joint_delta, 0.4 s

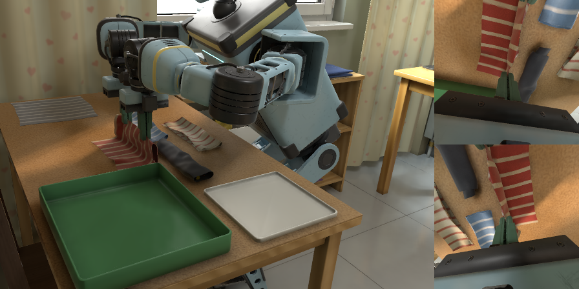R joints 127 3 -86 90 93 -93 -12, 462 66 80, -1 1 -100, 99 15 -1, 2. L joints 127 48 -85 122 95 -95 -7, 441 195 81, -1 1 -100, -99 -15 1, 2. Torso joints 277. Base. Camera 679 1203 506, -37 -84 -40, -92 38 5

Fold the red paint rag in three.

R496496501479505498483498 L496495499480504498486498 B500500500
